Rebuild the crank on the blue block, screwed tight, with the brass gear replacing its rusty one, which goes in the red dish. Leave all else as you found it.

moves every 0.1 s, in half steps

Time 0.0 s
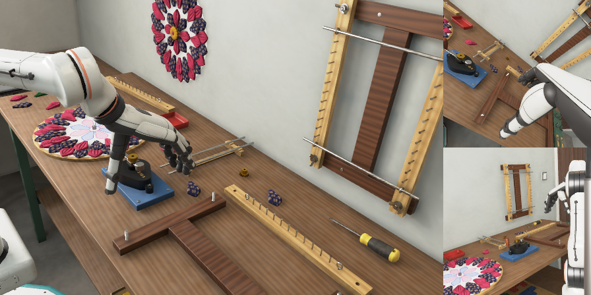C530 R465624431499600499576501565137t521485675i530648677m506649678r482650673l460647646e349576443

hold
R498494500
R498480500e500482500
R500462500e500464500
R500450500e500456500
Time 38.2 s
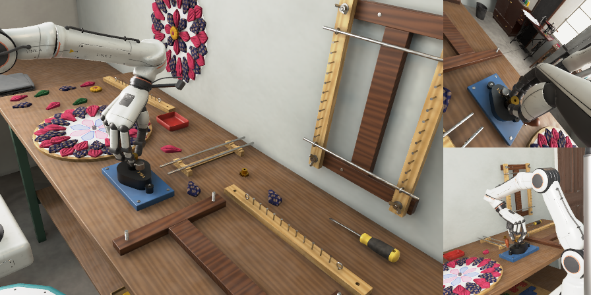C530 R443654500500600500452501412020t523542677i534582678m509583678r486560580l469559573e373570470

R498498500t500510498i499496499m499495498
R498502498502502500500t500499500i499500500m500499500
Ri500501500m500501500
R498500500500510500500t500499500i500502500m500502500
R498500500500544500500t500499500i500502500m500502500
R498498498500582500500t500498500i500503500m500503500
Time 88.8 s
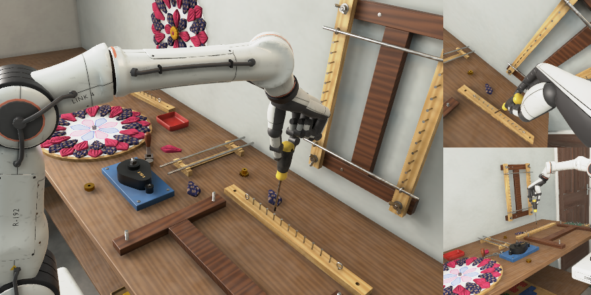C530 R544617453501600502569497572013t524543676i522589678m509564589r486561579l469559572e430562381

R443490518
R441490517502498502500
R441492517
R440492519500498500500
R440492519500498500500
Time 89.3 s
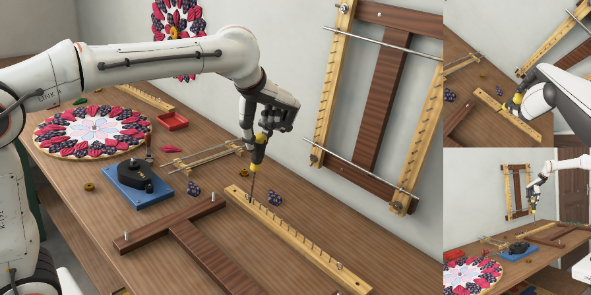C530 R528615459501600503569497573013t524543676i522589678m509564589r486561579l469559572e420561376

R440492519
R440492519502498502500
R441492517
R441492517502498500500
R443492518
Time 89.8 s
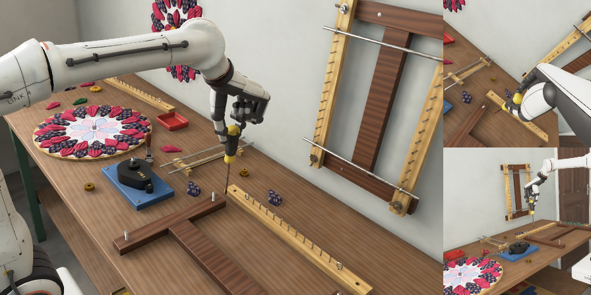C530 R512613465501600504568496574013t524543676i522589678m509564589r486561579l469559572e412561370

R443492518
R443494518500498502500
R440498519
R440502519502498500500
R440502519
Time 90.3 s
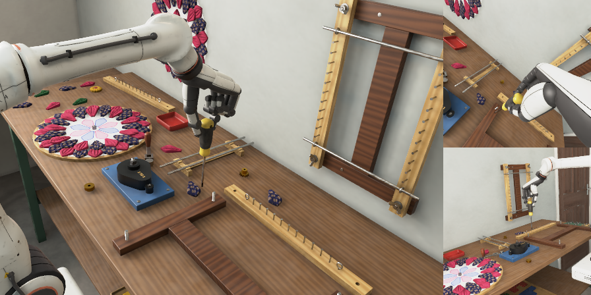C530 R496613470502600505567495574013t524543676i522589678m509564589r486561579l469559572e407562363

R441502517502498502500
R443504518502498502500
R443504518
R443502518502498500500
R443502518
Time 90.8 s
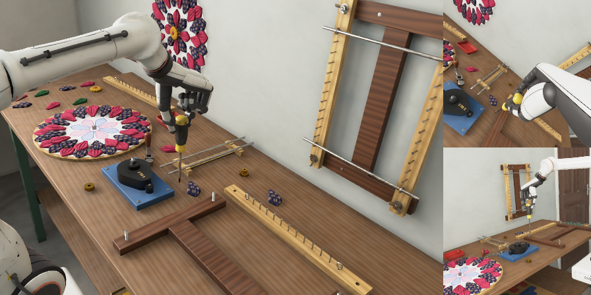C530 R480614476502600506566494575013t524543676i522589678m509564589r486561579l469559572e406564356

R442502520500498502500
R440504519500496502500
R440504519
R443504518
R451510515502498502500
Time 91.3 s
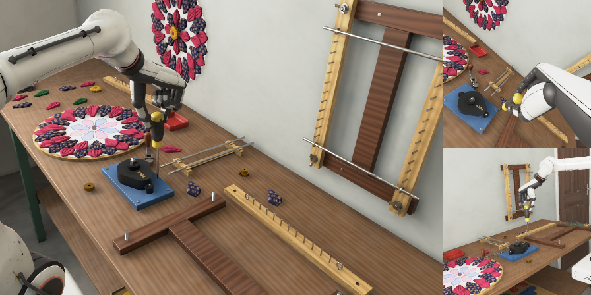C530 R464615481502600506565494576013t524543676i522589678m509564589r486561579l469559572e410564352

R460518512
R477520507
R494518501
R502512498
hold
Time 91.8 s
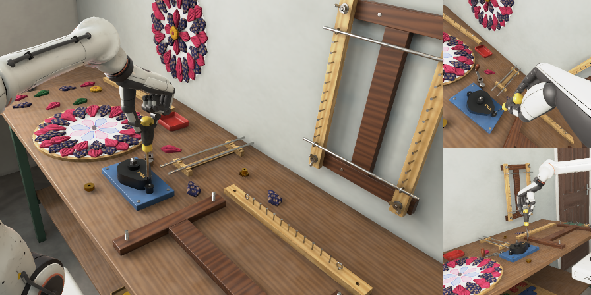C530 R458620483501600507564494576013t524543676i522589678m509564589r486561579l469559572e411564351

hold
hold
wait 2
R505500497
hold
hold
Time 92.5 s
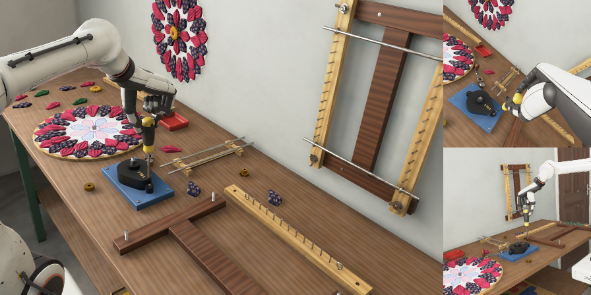C530 R459620483501600507564494577013t524543676i522589678m509564589r486561579l469559572e411564351

hold
R500500500498526500500
R500502500496552499500
R501500504496562497500
R502500502496572497500
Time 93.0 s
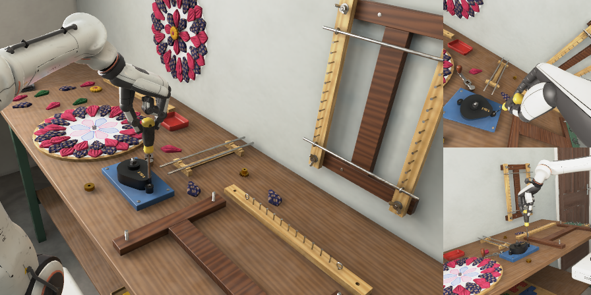C530 R459620483504600505587494548013t524543676i522589678m509564589r486561579l469559572e415563355

R500500502498584498500
R498500502498576498500
R498500502496542499500
R500500498496512499500
R503498496
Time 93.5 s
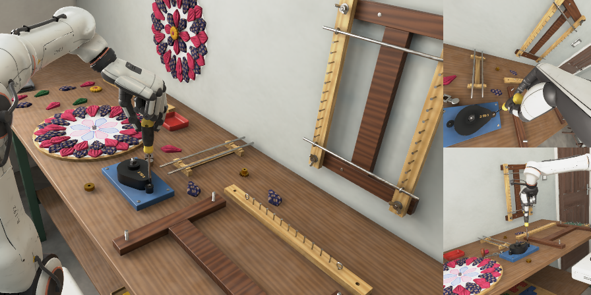C530 R459620483507600503600493507013t524543676i522589678m509564589r486561579l469559572e418561371

hold
hold
hold
R500500498500500502500
hold
hold
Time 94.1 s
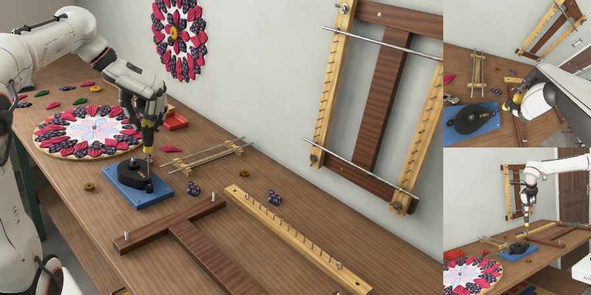C530 R459621483506600502600494507013t524543676i522589678m509564589r486561579l469559572e418561371

hold
R498500498500538500500
R496504499500576500500
R495508505498588500500
R497508504496586499500
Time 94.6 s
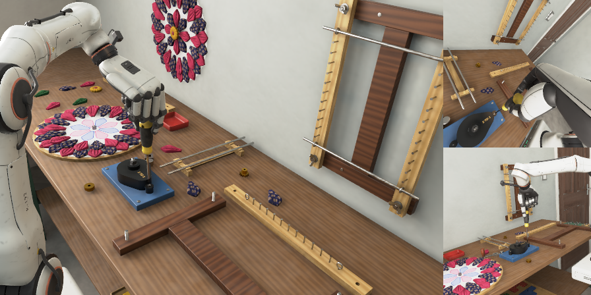C530 R458621483507600500590494457013t524543676i522589678m509564589r486561579l469559572e418562386

R498506502496570501500
R500506500498544502500
R500502498498520500500
R501500496498506500500
hold
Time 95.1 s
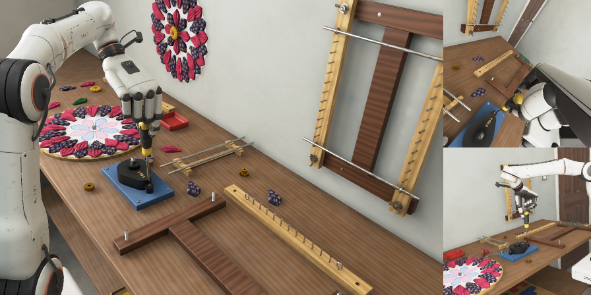C530 R458622483506600497574493433013t524543676i522589678m509564589r486561579l469559572e419565400

hold
R500498498
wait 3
R503500496502500500500
R503502494
R503504494
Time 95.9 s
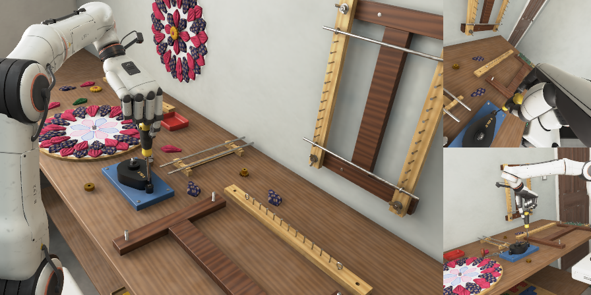C530 R458623483506600497574494433013t524543676i522589678m509564589r486561579l469559572e420564400

R503506496
R500508498
R500510498
Rt502535487
R500512498
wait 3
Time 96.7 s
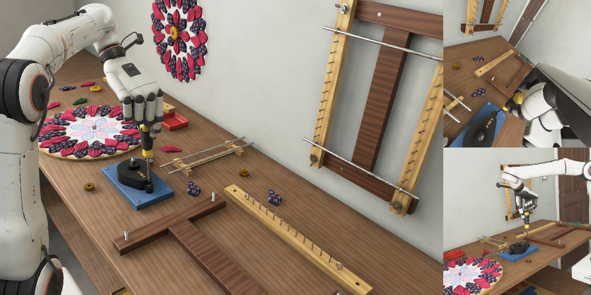C530 R458624483506600498574494433012t524543676i522589678m509564589r486561579l469559572e420564399

R501508496500466502500
R501504496502430502500
R499504496502414502500
R498504498502410500500
R500504498504408501500
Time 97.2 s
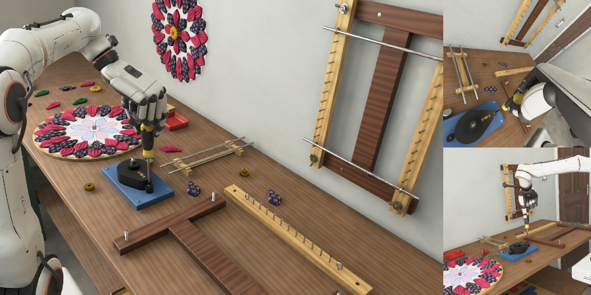C530 R459624483505600500599495485012t524543676i522589678m509564589r486561579l469559572e418561379

R502504498504406501500
R502506498504406501500
R500504498504416501500
R501506496504430501500
R502506498504436501500
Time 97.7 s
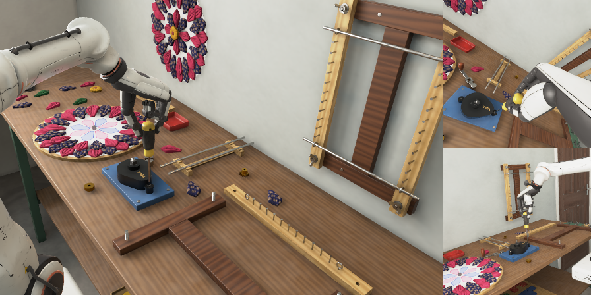C530 R459624484502600503579496561012t524543676i522589678m509564589r486561579l469559572e414563356

R502504498504454501500
R503504496504478501500
hold
hold
hold
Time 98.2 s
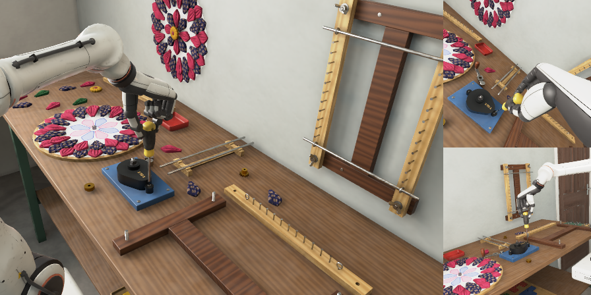C530 R459624484501600505564495576013t524543676i522589678m509564589r486562579l469559572e411564352

R500498500500506500500
R500492498500510500500
R500486498500512500500
R500484498500512500500
R500486500500518500500
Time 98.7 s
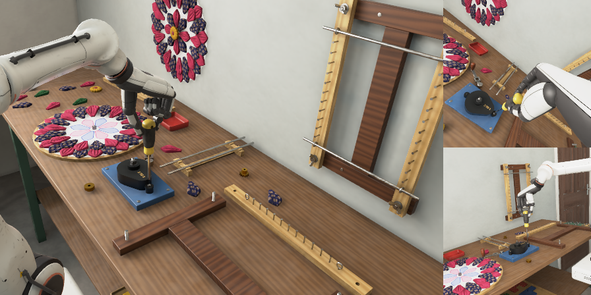C530 R459622483502600506570495571013t524543676i522589678m509564589r486562579l469559572e412564353

R500488500498530500500
R498490498498554500500
R498490498498578500500
R496496499498588500500
R498502502496590499500
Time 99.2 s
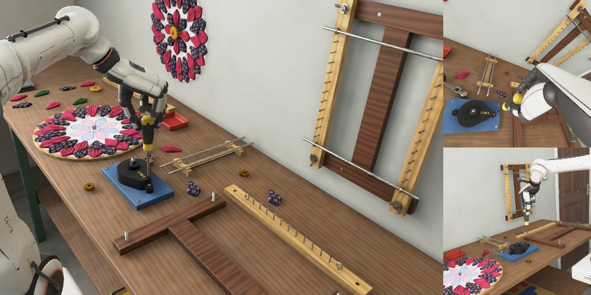C530 R458619483504600505597495522013t524543676i522589678m509564589r486562579l469559572e417561364

R498506500496588501500
R498508500496588501500
R500508500496586501500
R500508500496582501500
R500506498496558501500
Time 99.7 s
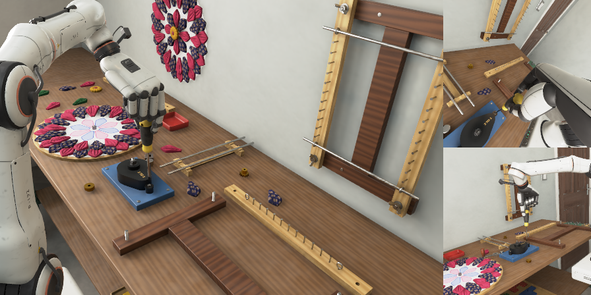C530 R458620483506600501583495444013t524543676i522589678m509564589r486562579l469559572e419563393

R500506498496530501500
R500502498498512502500
hold
R501500496498500502500
hold
